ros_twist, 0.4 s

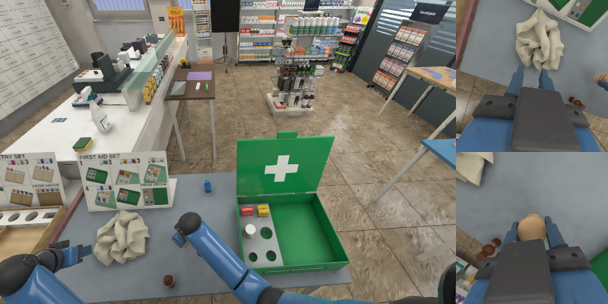R 444 152 868, 23 26 -94, 75 -66 0, 52. L 369 461 993, 49 9 -87, 17 -99 0, 34. Base. Camera 113 -6 1647, 73 -6 -68, -8 -100 0

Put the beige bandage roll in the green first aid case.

right_twist: {linear: {x: 0.005, y: -0.136, z: 0.158}, angular: {x: -0.01, y: -0.01, z: -0.06}}
right_gripper: {position: 0.043}
left_twist: {linear: {x: 0.000, y: 0.000, z: 0.000}, angular: {x: 0.00, y: 0.00, z: 0.00}}
left_gripper: {position: 0.034}
cmd_vel: {linear: {x: 0.000, y: 0.000}, angular: {z: 0.000}}
